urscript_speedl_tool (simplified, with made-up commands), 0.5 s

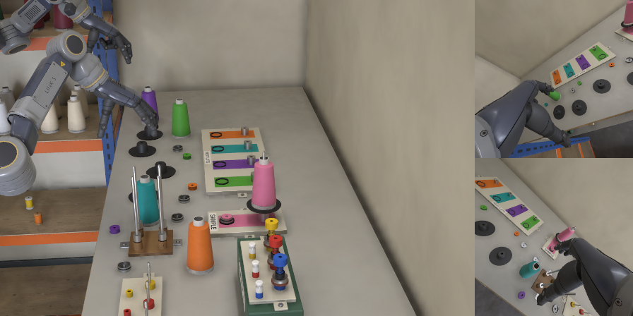R -263 608 1498, 0 100 0, 97 0 23, 96, tips 15 -12 123, 21 106 124, 4 106 125, -13 107 122, -28 104 102. L -374 562 1910, 0 100 0, -97 0 -23, 96, tips 15 12 123, 23 -106 124, 6 -106 125, -10 -40 71, -21 -38 66. Base. Camera 1693, -1 41 91, 100 1 0

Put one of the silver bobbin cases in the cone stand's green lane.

right: speedl(in_tool([0.001, 0.000, 0.000, 0.00, 0.00, 0.00]), a=5)
right: rq_move(0)
right: set_thumb([0.000, 0.000, 0.000])
right: set_index([0.000, 0.000, 0.000])
right: set_middle([0.000, 0.000, 0.000])
right: set_ring([0.000, 0.000, 0.000])
right: set_little([0.000, 0.000, 0.000])
left: speedl(in_tool([0.067, 0.000, 0.000, 0.00, 0.00, 0.00]), a=5)
left: rq_move(0)
left: set_thumb([0.000, 0.000, 0.000])
left: set_index([0.000, 0.000, 0.000])
left: set_middle([0.000, 0.002, 0.000])
left: set_ring([0.000, -0.002, -0.008])
left: set_little([0.001, -0.003, -0.003])
set_base([0.000, 0.000, 0.000])
